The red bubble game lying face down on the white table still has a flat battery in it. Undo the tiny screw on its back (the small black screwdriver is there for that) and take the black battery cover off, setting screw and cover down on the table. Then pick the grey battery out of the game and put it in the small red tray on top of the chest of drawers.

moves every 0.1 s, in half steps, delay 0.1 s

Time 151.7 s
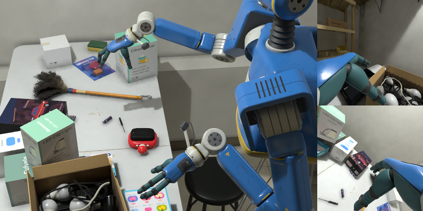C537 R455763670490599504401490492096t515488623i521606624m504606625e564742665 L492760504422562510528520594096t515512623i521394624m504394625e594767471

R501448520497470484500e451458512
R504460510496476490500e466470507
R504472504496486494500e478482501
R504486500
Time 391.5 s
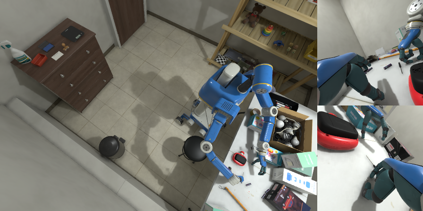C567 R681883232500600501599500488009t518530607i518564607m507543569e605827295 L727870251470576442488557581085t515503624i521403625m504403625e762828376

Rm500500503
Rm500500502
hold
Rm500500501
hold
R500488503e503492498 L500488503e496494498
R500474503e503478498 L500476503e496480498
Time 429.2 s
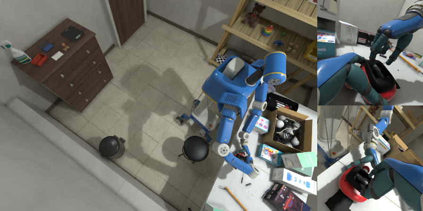C567 R698864267501600500560500580027t515518625i515576625m507544575e621792287 L700877273448553433421500561096t515518620i522392623m505392625e742826390

hold
R500500500
hold
R500500503 Lt498479504
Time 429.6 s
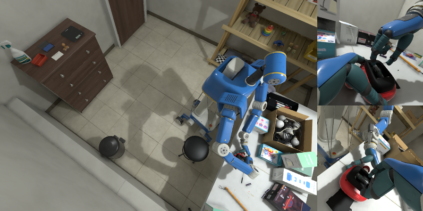C567 R698864267501600500560500580027t515518625i515576625m507544575e621792287 L700877273448553433421500561096t515518620i522392623m505392625e742826390

hold
hold
hold
R498502501
R497508500
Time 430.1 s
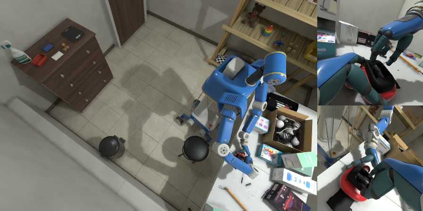C567 R698865267501600500560500580027t515518625i515576625m507544575e621792287 L700877273448553433421500561096t516518620i522392623m505392625e742826390

R497514500
R498514501
R498514501
R500512503
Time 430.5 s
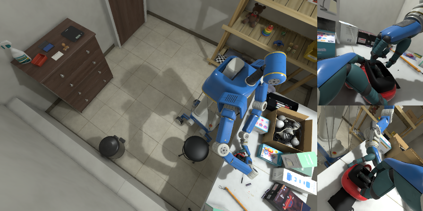C567 R698867267501600500560500580027t515518625i515576625m507544575e621794287 L700877273448553433421500561096t516518620i522392623m505392625e742826390

R500510503
R500510503
Ri500502500
hold
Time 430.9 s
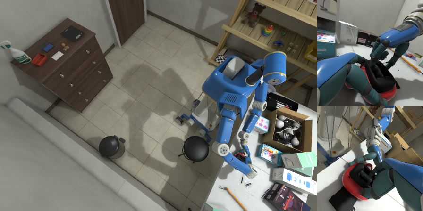C567 R698869267501600500560499580026t515518625i515574625m507544575e622795287 L700877274448553433421500561096t516518620i522392623m505392625e742826390

Ri500503501
hold
Ri499504501
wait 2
R501504504t500506500i500499500
R501502504
hold
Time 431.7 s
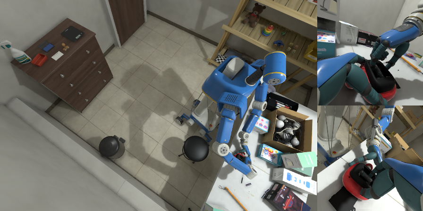C567 R698869267501600500560499580026t515519625i515574626m507544575e622795287 L700877274448553433421500561096t516518620i522392623m505392625e742826390

R500500503t501509498i501490498m500500499
Rt502525493i503474492m500500497
Rt504540485i506461484
R500498503t505544482i507459482m500500497
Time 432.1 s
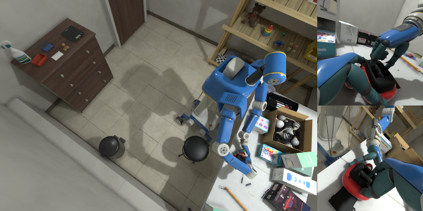C567 R698869267501600500560499580023t515520625i515572625m507544573e622795287 L700877274448553433421500561096t516518620i522392623m505392625e742826390

Ri507460482m500500497
Rt505541482i507460481m500500497
R498502501m500500497
Rm500500497
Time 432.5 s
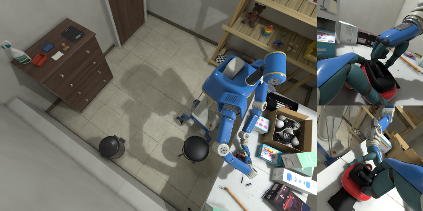C567 R698869267501600500560499580017t515524624i515569625m507544569e622795287 L700877273448553433421500561096t516518620i522392624m505392625e742826390

R498500501
R497498500m500500497
R496496498
R496494498m500500497
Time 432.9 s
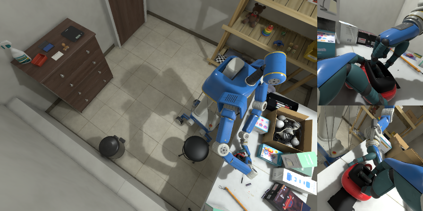C567 R698869267501600500560499580017t515524624i516569625m507544566e622795287 L700877273448553433421500561096t516518620i522392624m505392625e742826390

R496494498 Lt496480504i497522505m501512501
R497494500m500501498
Ri506465483
Rt504540481i505471485
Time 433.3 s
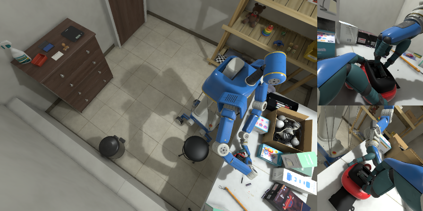C567 R697867266501600500560499580007t516529623i517558622m507544563e621794287 L699877274448553433421500561096t516518620i522393624m505392625e742826390

hold
Ri506470485 L501500502
R500502503500500500500t504530485 L500498500
R498506501
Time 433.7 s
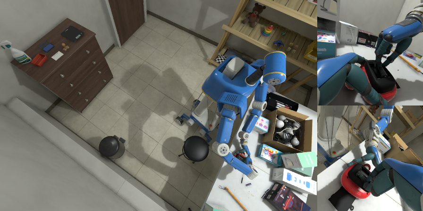C567 R697866266501600500561500580000t516536622i517556623m507545563e621793287 L699876274448553433421500561096t516519620i521393624m505393625e742826390

Rt503521490i503486492m500500501
Rt503515493i502490495
Rt502510495i502495497m500500502
Rt501503498i500501500m500500499
Rt499486504i497517506m500499500
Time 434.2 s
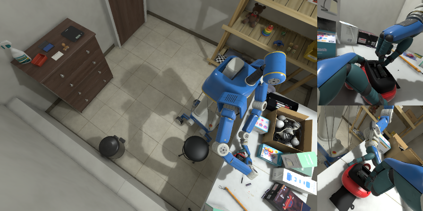C567 R697866266501600499561500580000t515540620i519550621m507545564e621793287 L700876274448553433421500561096t516519620i521393624m504393625e742827391

Rt499489504i497512506m499499511
Ri498510505
Ri498508504
Ri499506503
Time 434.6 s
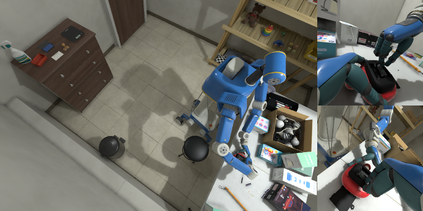C567 R697866266501600500561500580003t514529624i518551623m506544573e621793287 L700876274448553433421500561096t516519620i521393624m504393625e742827390

Rt501500500i499505503
Rt501500500i499505503
Ri499505503 Lt495480503i499520504
Ri499504503
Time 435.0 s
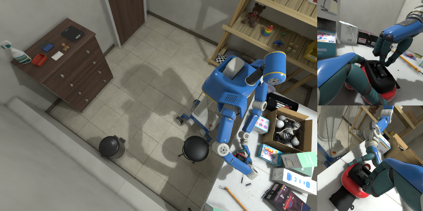C567 R697866266501600500560499580002t515529624i518547623m506544575e621793287 L700876274448553433421500561096t516519620i521393624m504393625e742827390

Rt501510498i500500499m500500499
Rt501507499i500503500m500500498
Rt500507499i499502500m500500497
R501496504498500501500i499503502
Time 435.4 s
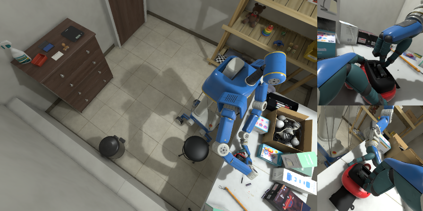C567 R697867266501600500560500580000t515533623i518546622m506544573e621794287 L700876274448553433421499561096t515518620i522393624m505392625e742827390

R500488510497502502500t500502500i498508502m500499500
R501484514495504506500t500499501i498514503m500500502
R497484520490504510500t500497501i498515502
R495490524484506515500i498512502
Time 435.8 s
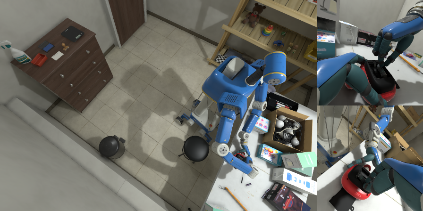C567 R697865267498600497562504579001t515533624i516555625m506544573e619792287 L699876274448553433421499561096t515518620i522393624m505392625e742827390

R492494529479508519500i499505500
R494498532477510520500
R493498530479510519500 Lt497480504i497521505
R494502522485508514500
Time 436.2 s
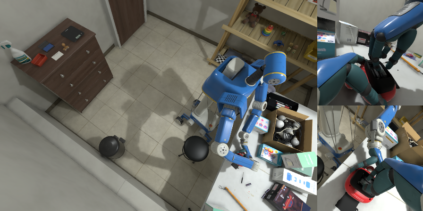C567 R695864272485597483564523573007t515531624i515562625m506544574e617787286 L699876273448553433421500561096t515518620i522393624m505392625e742826390

R497506512492504509500
R499506506
R501502504498500501500
R500500503
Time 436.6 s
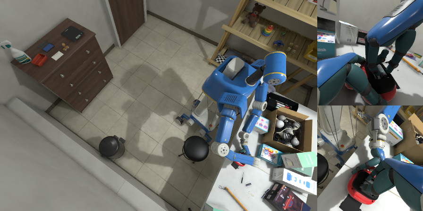C567 R694865274479595478565530570007t515531624i515562625m506544574e617787286 L700876273448553433421500561096t515519620i522393624m505393625e742826390

R500498503
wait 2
R497500500
R496504498
R496508498 Lt498480504
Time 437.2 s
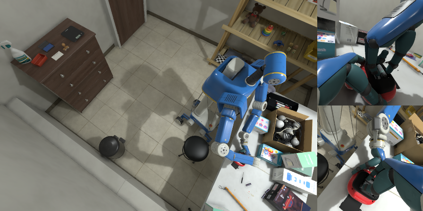C567 R694866274479595478565531570007t515531624i515562625m506544574e617787286 L700876273448553433421500561096t515519620i522393624m505393625e742826390

R497510500
R499510498
R497512500
R497512500i500502501
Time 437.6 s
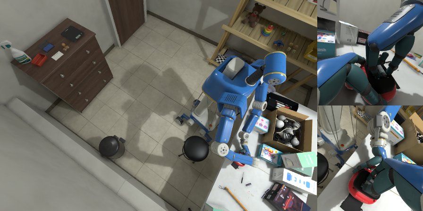C567 R694867274479595478565530570007t515531624i516561625m506544574e617787286 L700876274448553433421500561096t515519620i522393624m505393625e742826390

hold
Rt499501500
Ri499503501
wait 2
Rt498501500i499503500
R494512499505500496500
R493512498513500488500i499504500
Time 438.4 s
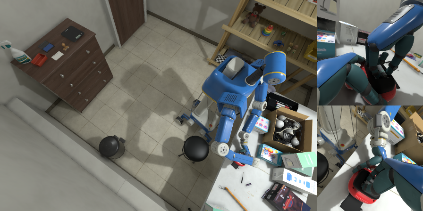C567 R694867273479595478565531569007t516531624i515561626m506544574e617788286 L700876274448553433421500561096t515518620i522393624m505393625e742826390

R494512495516500485500t499505500i500496500
R494516495
Rt499505500i501494500
R496520501t499506500i501494500
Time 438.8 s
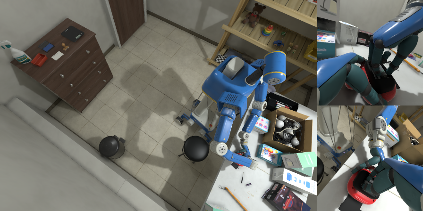C567 R694866273485598484567522571005t517532625i516560626m506544574e615788287 L700876274448553433421500561096t515518620i521393624m505392625e742826390

hold
Rt498507499i500500499
Rt499509499
Rt499510499
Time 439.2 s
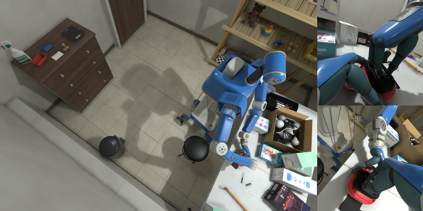C567 R694866273485598484567522571003t517533626i516557626m506544574e615788287 L700876274448553433421500561096t515518620i521393624m505392625e742826390

Rt498510499
Rt499512496i501493498m500499499
hold
Rt499512496i501493499m500500498
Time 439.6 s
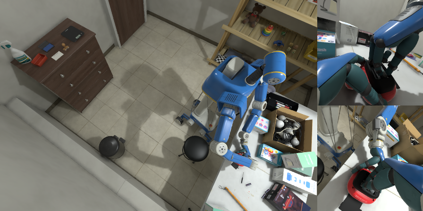C567 R694866273485598484567522571001t517535626i516557625m506544574e615788287 L700876274448553433421500561096t515518620i521393624m505392625e742826390

hold
Ri501494498
Rm500500499
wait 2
R496516501
R496512501t499509497i501498499
R497508502503498500500t499502498i500503500m500500502
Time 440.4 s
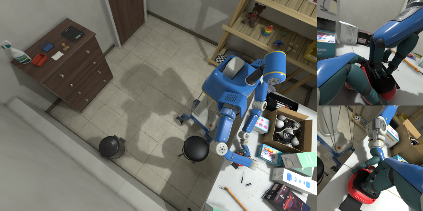C567 R694866273485598484567522571001t517534626i516555625m506544571e615788287 L700876274448553433421500561096t515518620i521393624m505392625e742826390

R498502504500500503500t499496499i499506500
R499502506490500510500t499495499i499506500
R503504508482500516500t499495500i499505501m500500501
R505506506481500517500
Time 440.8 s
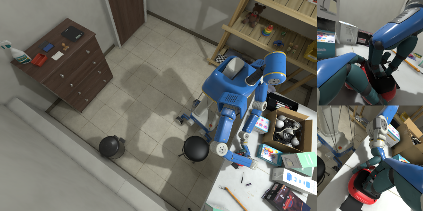C567 R693867273482597482566525571003t515534624i516560625m506544573e616788287 L699876273448553433421500561096t515518620i521393624m505393625e742826390

R504508505482500516500t499496501i499502501
R501508504488500511500t499496501
Rt500498501i499505501
R500506503t500498500i499507501
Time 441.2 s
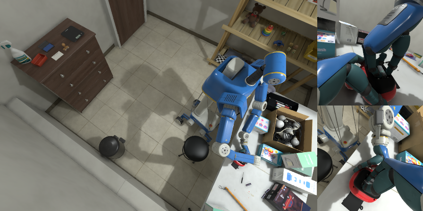C567 R694867273473592471563540567005t515531624i516558625m506544574e619787285 L699876273448553433421500561096t515518620i521393624m505393625e742826390

Ri499508501
Ri499509501
Ri499510501
Ri498511502
R497502502502500499500i498512502
R497492502508500494500t500499501i499508502e490490500
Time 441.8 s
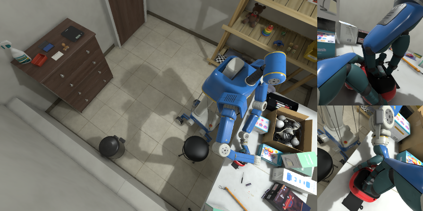C567 R694867273472592471563540567005t515531624i516558624m506544574e619787285 L699876274448553433421500561096t515518620i521393624m505393625e742826390

R496486498515498486500t500498501i499509502
R494480495523494480500t500494501i499509501
R490482490526490475500t500492500i500508500
R487488490529490473500t500492500
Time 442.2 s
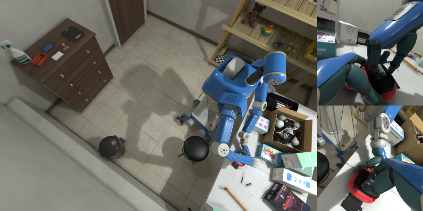C567 R693865273481596480564527572011t515530625i515567626m506544574e616786286 L699876273448553433421500561096t516518620i521393624m505393625e742827390

R487494490527490477500
R491500492522490483500
R494502495514492489500
R497502500
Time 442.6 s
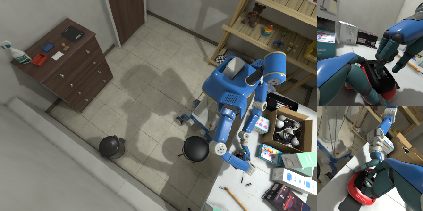C567 R692864271498600498561503579021t515522625i515572626m506544574e614789288 L699876273448553433421500561096t516518620i521393624m505393625e742826390

R498500501
hold
hold
hold
R500504500
